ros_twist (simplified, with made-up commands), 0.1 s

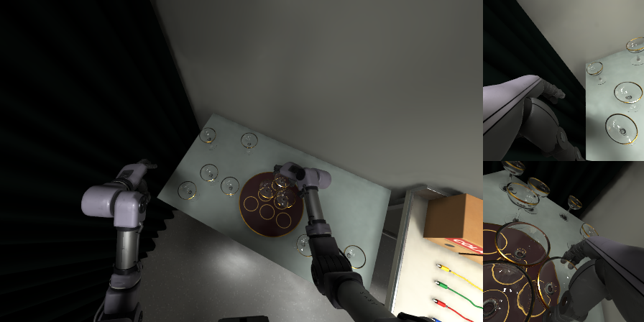R 463 -222 114, 0 0 -100, 70 71 0, 82, tips 16 -2 124, 25 96 126, 5 95 125, -12 43 56, -28 40 51. L 418 320 338, 0 0 -100, -100 0 0, 96, tips 15 12 123, 26 -105 124, 5 -106 125, -11 -40 66, -27 -37 60. Base. Head -3 69. Camera 216 -3 1011, 36 -2 -93, -5 -100 0

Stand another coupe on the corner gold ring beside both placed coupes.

right_twist: {linear: {x: -0.004, y: -0.004, z: 0.008}, angular: {x: 0.00, y: -0.01, z: 0.03}}
right_gripper: {position: 0.083}
right_thumb: {thumb_x: 0.000, thumb_y: -0.011, thumb_z: 0.000}
right_index: {index_x: 0.000, index_y: 0.000, index_z: 0.000}
right_middle: {middle_x: 0.000, middle_y: 0.000, middle_z: 0.000}
right_ring: {ring_x: 0.000, ring_y: 0.000, ring_z: 0.000}
right_little: {little_x: 0.000, little_y: 0.000, little_z: 0.000}
left_twist: {linear: {x: 0.000, y: 0.000, z: 0.000}, angular: {x: 0.00, y: 0.00, z: 0.00}}
left_gripper: {position: 0.096}
left_thumb: {thumb_x: 0.000, thumb_y: 0.000, thumb_z: 0.000}
left_index: {index_x: 0.000, index_y: 0.000, index_z: 0.000}
left_middle: {middle_x: 0.000, middle_y: 0.000, middle_z: 0.000}
left_ring: {ring_x: 0.000, ring_y: 0.000, ring_z: 0.000}
left_little: {little_x: 0.000, little_y: 0.000, little_z: 0.000}
cmd_vel: {linear: {x: 0.000, y: 0.000}, angular: {z: 0.00}}
head: {pan: 0.00, tilt: 0.00}
